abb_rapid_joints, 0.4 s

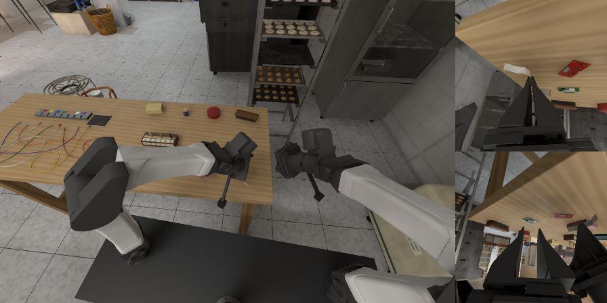R joints 25 -7 126 17 77 -16, 385 -122 106, 53 49 -70, -71 71 -4, 20. L joints 45 9 114 22 99 32, 352 9 65, 51 -29 -81, 24 95 -19, 2. Camera 27 12 648, 59 10 -80, 16 -99 0
T_ROB_R: MoveAbsJ [24.6,-7.4,125.6,17.4,77.0,-15.9], vmax, fine, tool0;
T_ROB_R: g_MoveTo 20.5;
T_ROB_L: MoveAbsJ [45.4,9.3,113.7,21.8,99.2,32.0], vmax, fine, tool0;
T_ROB_L: g_MoveTo 1.6;

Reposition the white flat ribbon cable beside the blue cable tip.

T_ROB_R: MoveAbsJ [25.0,-0.7,113.8,20.9,76.9,-9.6], vmax, fine, tool0;
T_ROB_L: MoveAbsJ [41.6,0.7,128.2,1.5,91.1,25.3], vmax, fine, tool0;
T_ROB_L: g_MoveTo 0.7;
